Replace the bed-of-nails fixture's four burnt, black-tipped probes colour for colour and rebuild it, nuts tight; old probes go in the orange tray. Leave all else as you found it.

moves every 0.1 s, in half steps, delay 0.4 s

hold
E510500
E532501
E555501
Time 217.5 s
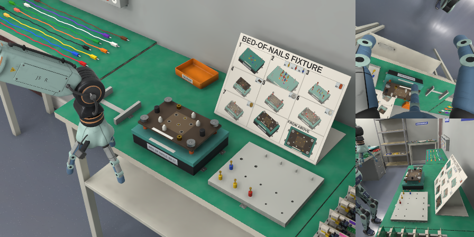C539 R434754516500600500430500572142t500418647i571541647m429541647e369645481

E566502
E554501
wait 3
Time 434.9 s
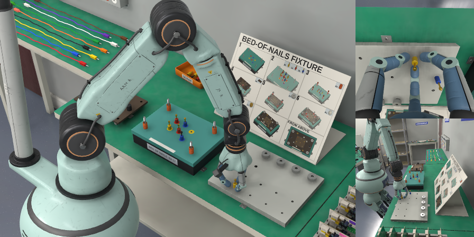C539 R525810547500600500466500594022t500481646i517510646m484510646e486670546

R499500502500502500500t500505500i496498500m503498500
R499500502500504500500t500505500i496498500m503498500
R500500500t500505500i496497500m504498500
R500500500500502500500t500499500i500499500m504498500
Rt500502499i497498498m502499499
R500498500t500506496i492496495m506497496
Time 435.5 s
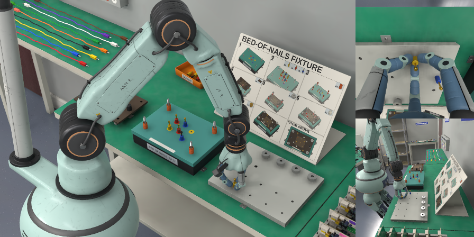C539 R525810547500600500468500595010t500488647i512507647m488507646e486670546

R500492500t500508496i491495495m506496496
R500480500
R500470500
R500462500
R500452500
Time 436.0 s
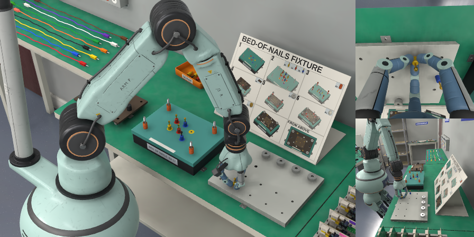C539 R526809547500600500469500595007t500490646i511506646m489506646e486669546

R499448502500502500500
R495444506500504500500
R486436525500506500500
R472432546500508500500
R457446573500512500500m507496496
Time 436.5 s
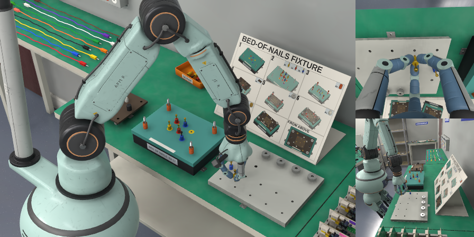C539 R525798547500600500469500595007t500490646i511506646m489506646e478663545

R445466594502514501500t500507496i491494495m508495495
R438478606502516501500t500508496i490494494m509495494
R434486611502516501500t500509496i489493494m510495495
R435492614502516501500m509495495
R434498611502516501500
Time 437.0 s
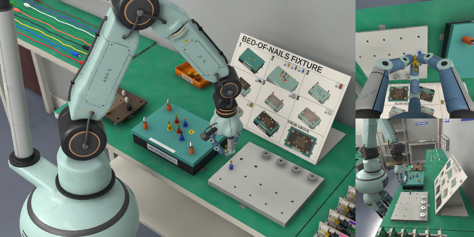C539 R516784562501600500478500598007t500490646i511506646m489506646e462654548

R438506606502516501500
R446514592502512501500
R461528566502506501500
R478538539502504501500
R491540518
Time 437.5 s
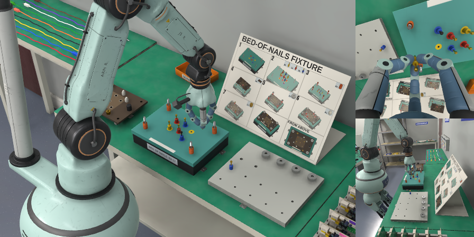C539 R499782591501600499493501600007t500490646i510506646m489506646e454653557

R498536506
R500528500
R501520498
hold
R500502500
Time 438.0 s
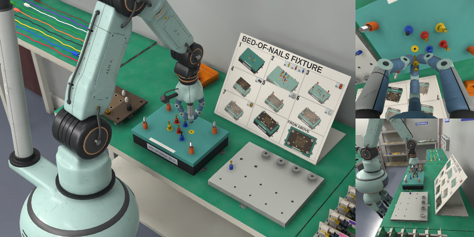C539 R493791601500600500497500600007t500490646i510506646m489506646e457657565

hold
hold
R498508499503500502500
R500516497505500504500
R500516497
R498512499
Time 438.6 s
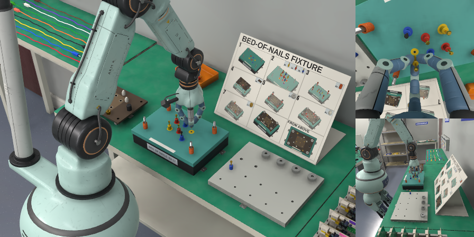C539 R493793601500600500497500600007t500490646i510506646m489506646e458658566

R500508500
R500506500
R500506500
R500508500
hold
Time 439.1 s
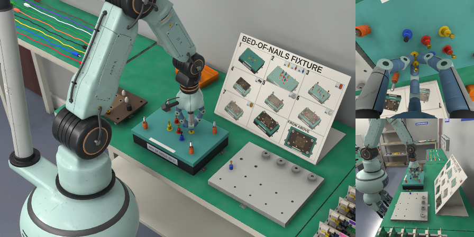C539 R493797601499600502497498600007t500490646i510506646m489506646e461660567

hold
hold
R500504500t500514492i483489489m516491490
R500506500t500520488i476485482m523486483
R500512500m524486483
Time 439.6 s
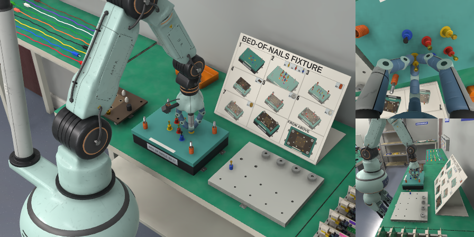C539 R493798601499600502497498600007t500490646i510506646m489506646e461661568

R500516500i475485481
R500520500
R500520500
R500524500
R500526500
R499522502
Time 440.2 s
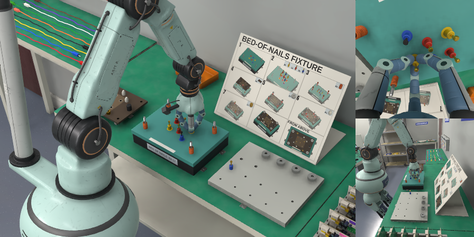C539 R493800601499600502497498600005t500491646i510506646m490506645e462662569

R499520502
R499512502
R499504502
R499500502
R500498500
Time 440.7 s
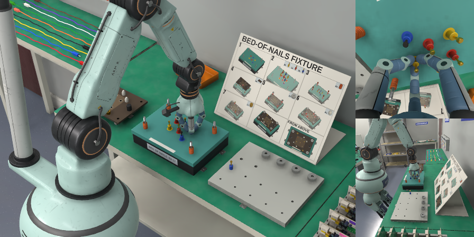C539 R493801600499600502497498600005t500492645i510506645m490506645e463662570

R500498500
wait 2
Rt500510494i487492492m513493492
R499498502500502500500t500500499i499500500m501500500
Rt500498500i502501500m498501500
R500498500500502500500t500497500i503502500m497502500
R500488500t500494500i505503500m495503500
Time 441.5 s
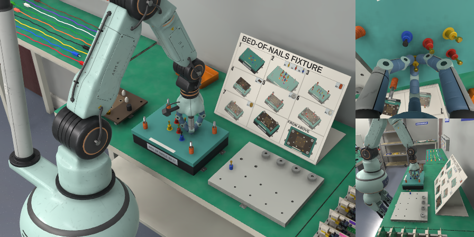C539 R493801601499600502497498600006t500490646i510506646m489506645e463662569

R500476500t500493500i505503500m495504500
R500464500t500495500i503502500m498502500
R498458499m500501500
R495456494500504500500m501500501
R488460486500510500500
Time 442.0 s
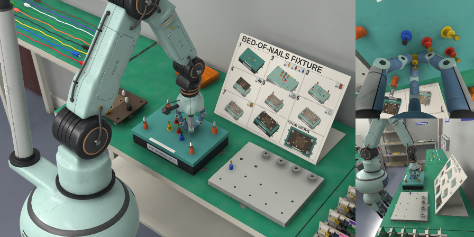C539 R493797601499600502498498600020t500482646i515509646m484509646e461661568

R475474470498516499500
R463494459496518499500
R467516467496516499500
R480530480498512499500
R492540491
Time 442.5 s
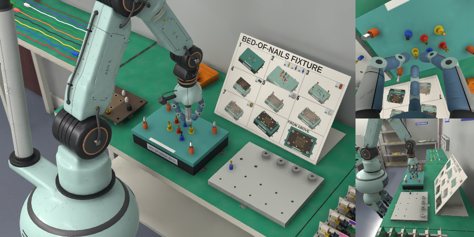C539 R489787596500600502507498600021t500481646i516509646m484509647e454654561

R498540496
R498536499
R500528500
R500520500
R500512500
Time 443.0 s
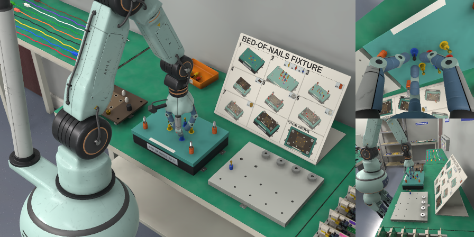C539 R485796592500600500514500599021t500481646i516509646m484509647e456656563

R500506500
hold
hold
hold
Rt500504501i497498501m504497500
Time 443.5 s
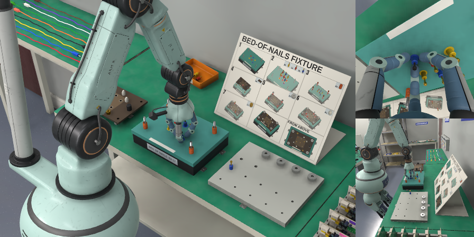C539 R485800592500600500514500599021t500481646i516509646m484509647e459658566

hold
Rt500505500i496498500m505497500
Rt500506500i495497500m505497500
Rt500506500i495497500m505497500
Rt500501500i495497500m501500500
Rt500507496i492496495m509495495
Rt500519488i477487483m524486482
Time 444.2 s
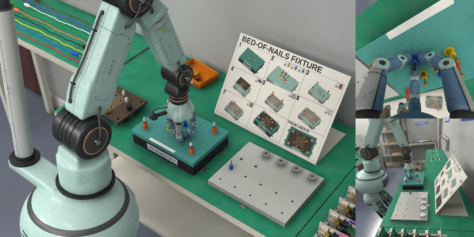C539 R485800592500600500514500599012t500486647i513507647m488507647e459658566

Rt500525484i471483476m531482475
Ri472484477m530483476
R500496500
R500492500t500523486m529483477
R500488500t500524484i471484475m530482474
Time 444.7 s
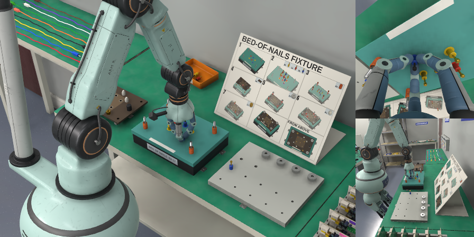C539 R485800592500600500514500599006t500489646i509505646m490506647e459659566

R500484500t500527482i468482471m533480470
R500482500t500530479i465480467m536479465
Rt500531478i464480465m537478463
hold
Rt500528480i466481468m535479466
Rt500523486i472484477m530482475
R500500500t500517490i478487484m523485483
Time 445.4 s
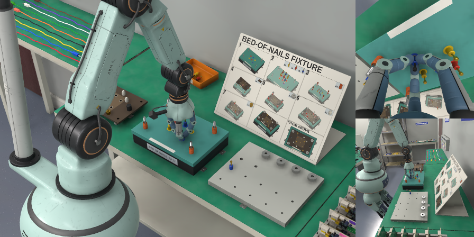C539 R485798592500600501514499599005t500490646i509505646m491506647e457657564

R500498500t500514493i482490488m520487487
R500490500t500512494i485491490m517489489
R500482500t500511495i487493492m515491491
R500474500t500510495i489494493m513492492
R500468500t500509496i490495494m512492493
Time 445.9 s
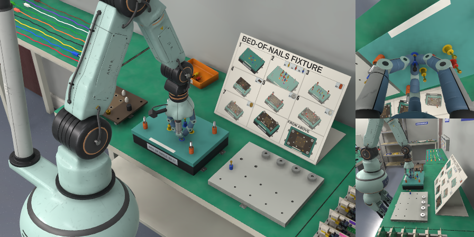C539 R485797592500600500514500599005t500489646i509505646m490506647e457657564

R500460503t500508496m511493493
R501452508i491495495m510493494
R506450532501498498500
R510456563504494495500t500507496i492496495
R515470592503492492500m510493494
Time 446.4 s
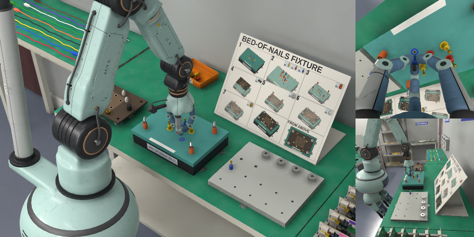C539 R485791592500600500514500599007t500489647i510506646m490506647e452653560

R518486615503492492500t500507497i492496496
R519498626506490492500
R519502629507488490500t500508496i490495495m511493493
R519502629509488489500t500509495i489494494m512492492
R519502629510488487500t500510495
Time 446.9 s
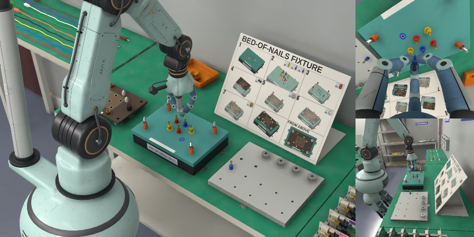C539 R488780608504600502510497599007t500489647i510506646m490506647e450653563

R521504630510488487500
R521504630510488487500t500509496
R519502629510486487500
R519502629510486487500
R521504627510488487500
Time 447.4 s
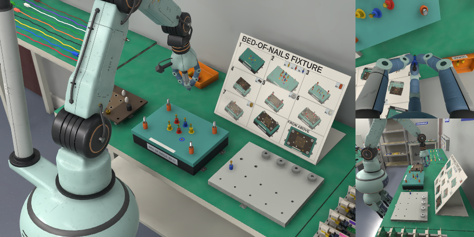C539 R493780643513599509498491600007t500489647i510506646m490506647e453664580

R522504628509488489500
R520516619509490489500
R516536601507492490500
R514558574506492492500
R509578547505492494500
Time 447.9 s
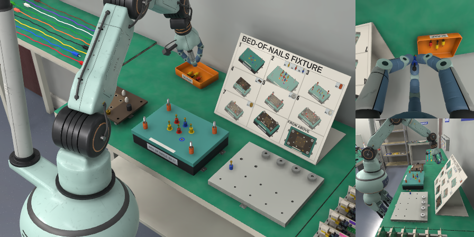C539 R498781677522596518486485598007t500489647i510506646m490506647e455682597

R506576525505494494500
R503558510
R502534501t500508496i491496495m510492494
R501514498t500507497i493497496m508493495
hold
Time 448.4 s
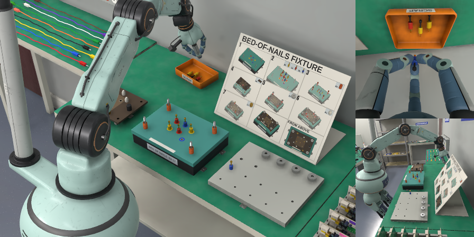C539 R502796699527593524477482596007t500489647i510506646m490506647e457702609

Rm509494495
hold
R503510500
R507524498
R510536497
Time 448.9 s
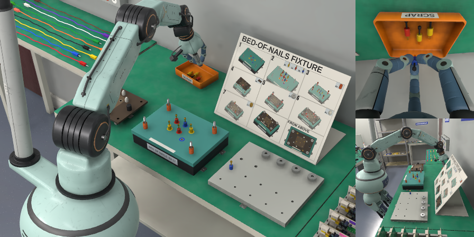C539 R502801699528593525477482596007t500488647i510506646m489505647e457704610

R508538499
R503534500
R502522501503500500500
R500514500
hold
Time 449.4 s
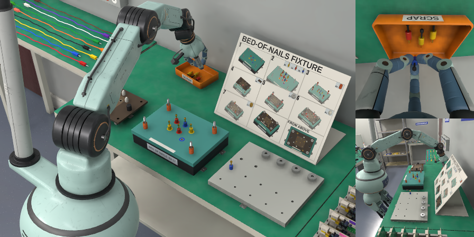C539 R503806699528593524477482596007t500489647i510506646m490506647e458709611

hold
hold
R500500500498498499500t500504498i496498498m505496497
Rt500499500i499500500m501500500
R500500500500498500500t500498500i502501500m498501500
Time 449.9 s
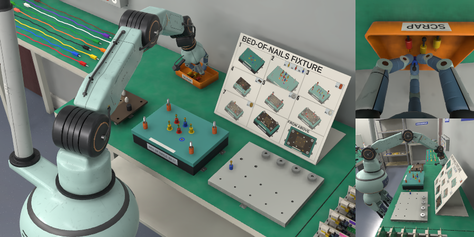C539 R504811699528593526477481595007t500489647i510506646m490506647e459710612

R500500500500498500500t500496500i504502500m496502500
Rt500493499i506504499m494503499
R500498500498498499500i505503500
R500488500t500497500m497502500
R500476500m499501500
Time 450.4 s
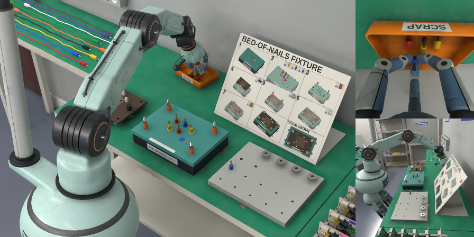C539 R504811699528593525475482595013t500485647i513507646m487507647e459711612

R500464500
R498458499
R499450492499500502500
R497448478
R493450444498500503500
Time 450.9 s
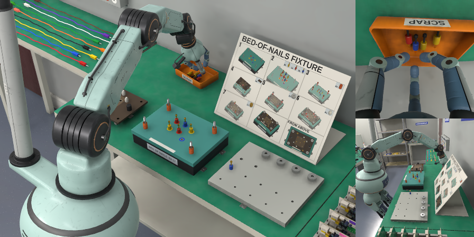C539 R504806699528593525474482595022t500481647i516510646m483509647e458708611

R488456410496498505500
R485466385494498505500
R483476371492498507500
R483482368491498508500
R484484367491498508500
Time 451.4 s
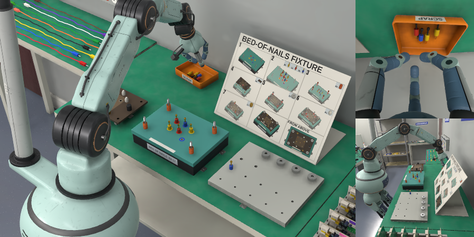C539 R502793687526593524474483595022t500481647i516510646m483509647e457690603

R491484367488496509500
R500484369488496509500
R511486367490496510500
R523488366490496510500
R535488370488498509500
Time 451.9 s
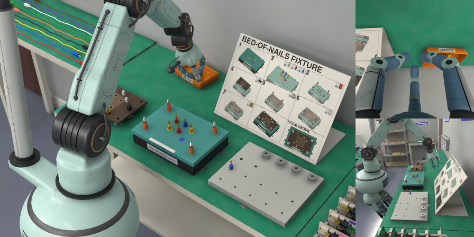C539 R498787649519597518472488595022t500481647i516510646m483509647e456668584

R542490373488498509500
R547490374490496510500
R549492374490496510500
R549494374490496507500
R551500372490498507500
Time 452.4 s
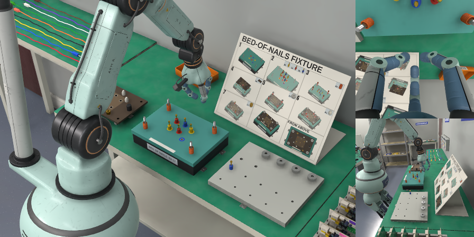C539 R506784614511599510470493595022t500481647i516510646m483509647e457658567

R549514374491498508500
R546532381492498507500
R539552404494498505500
R529570426495498504500
R519572456496498502500
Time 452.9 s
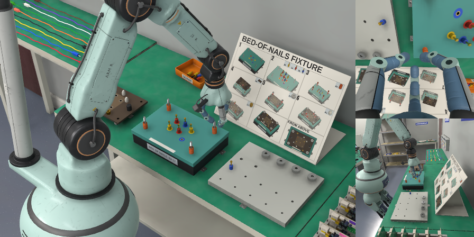C539 R519785580503600504467497594022t500481647i516510646m483509647e463656555

R509564482496500502500
R504552495
R500544500
R500536500
R500532500
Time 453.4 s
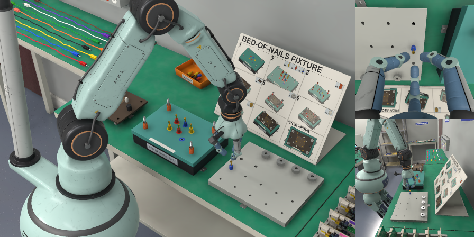C539 R524800567499600501466499594022t500481647i516510646m483509647e477665554

R500522500
R500514500
R500506500
hold
hold
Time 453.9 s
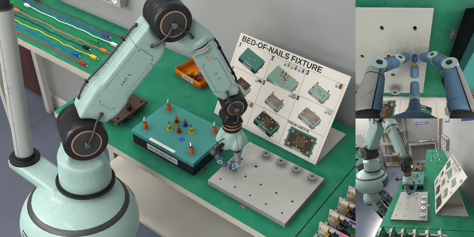C539 R524810566500600500466500594022t500481647i516510646m483509647e483670556

Rt500506500i496498500m504498500
R500500500500502500500
Rt500506500i496497500m504498500
R500500500500502500500t500506500i496497500m505497500
Rt500506500i496497500
R500500500500502500500t500504500i496497500m505497500
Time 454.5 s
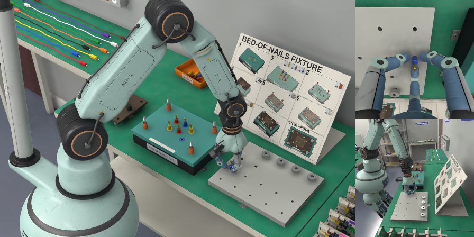C539 R524810566500600500467500594014t500486647i514508646m486508647e484671556

R500502500500504500500t500503498i497498498m503498498
R500500500t500506496i493496496m507496496
R500498500t500510494i489494493m511494493
R500492500m511494493
R500482500
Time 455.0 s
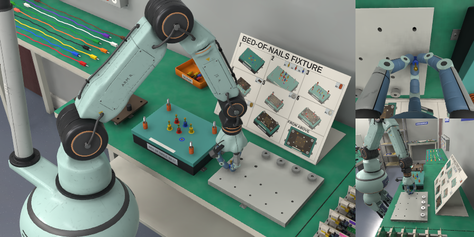C539 R524810566500600500469500595008t500489648i511506647m489506648e484671556

R500470500
R498460499
R498452499
R499444502500504500500
R495440504500508500500
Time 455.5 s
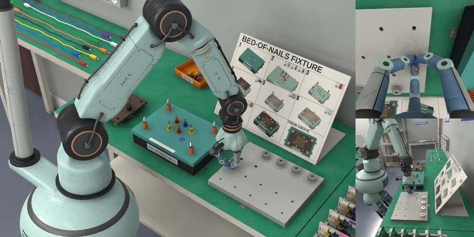C539 R524805566500600500469500595007t500490646i511506646m489506646e481668555

R484432511500512500500
R469426521500516500500
R446440537500522500500
R424464553499526502500
R406482564499530502500
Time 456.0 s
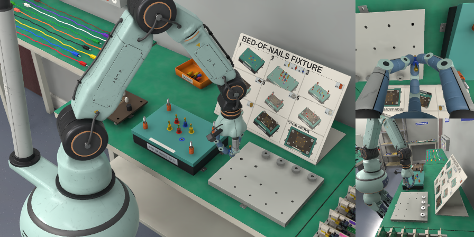C539 R522789568500600500476500597007t500490646i511506646m489506646e471660552

R395492571502532501500
R396502569502530501500
R406512564502526501500
R435526546502518501500
R462540526502510501500
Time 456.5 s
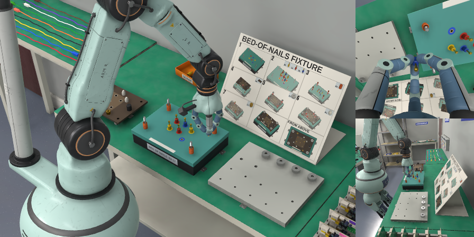C539 R501781581501600500499500600007t500490646i511506646m489506646e453651553

R483542512
R496536505
R500526500
R500520500
hold
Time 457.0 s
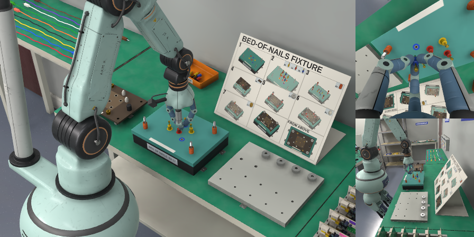C539 R485789592501600500514500599007t500490646i511506646m489506646e451653559

hold
hold
hold
R500508497502500501500
R498516496
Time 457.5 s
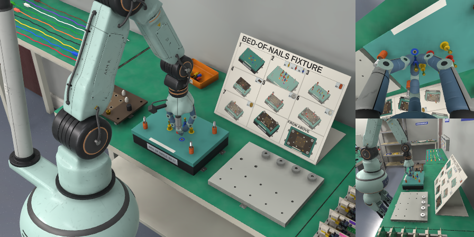C539 R485793592500600500514500599007t500490646i511506646m489506646e454655562

R498516496502500501500
R500512500
R500508500
R500508500
R500508500
R500506500
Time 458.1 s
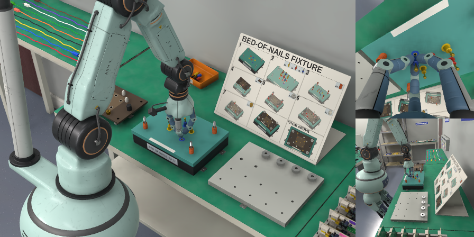C539 R485796591500600501514499599007t500490646i511506646m489506646e456656563

R500504500
hold
hold
R500504500t500510495i487492492m513493493
R500506500t500517490i479487485m521488486
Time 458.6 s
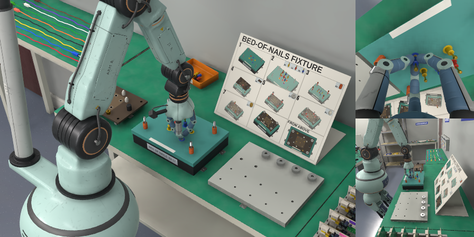C539 R485798591500600501514499599007t500490646i511506646m489506646e457657564

R500510500t500520488i475485481m525486482
R500516500
R500520500
R500520500
R500522500
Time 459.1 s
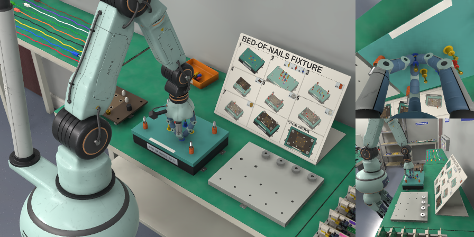C539 R485799591500600501514499599005t500491646i510506646m490506646e458657565

R500526500
R499522502
hold
R499512502
R499504502
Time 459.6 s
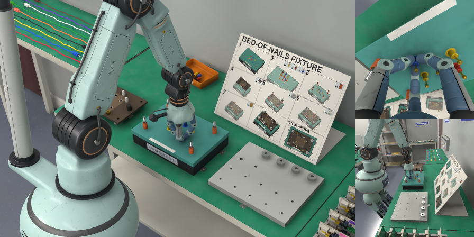C539 R485801591500600501514499599005t500492645i510506645m490506646e460659566

R500500500
R500498500
Rt500520487i476486482
R500498500
hold
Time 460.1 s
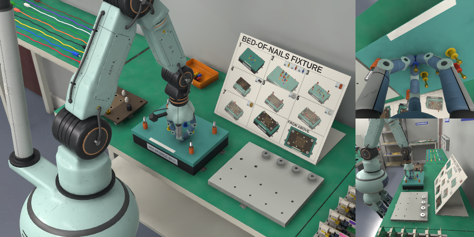C539 R485801591500600501514499599005t500491646i510506645m490506646e459659566

hold
Rt500511494i487493492m513492492
Rt500500501i499500500m501500500
R500498500500498500500t500498500i502501500m498501500
R500496500t500496500i503502500m497502500
R500488500500498500500t500488499i509505500m491505500
R498476499t500475500i520512500m480512500
R498462499i518510500m482510500
R499454502i512507500m488507500
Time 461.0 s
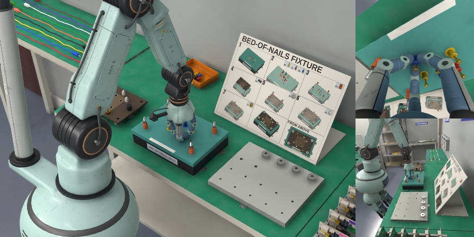C539 R485800591499600501513499599012t500488646i513507646m487507646e459658566

R496450505502496501500
R489450511504490505500
R471452531507482508500
R454460550508474509500
R435476571513464510500
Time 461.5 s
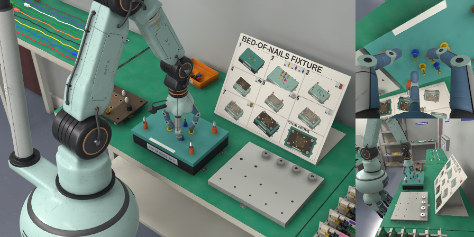C539 R485790592499600502511498599055t500464647i531518646m469518646e452653559

R423490587517454513500
R416498592522448514500
R418502590525448514500
R416502589529448512500
R417504588530450510500
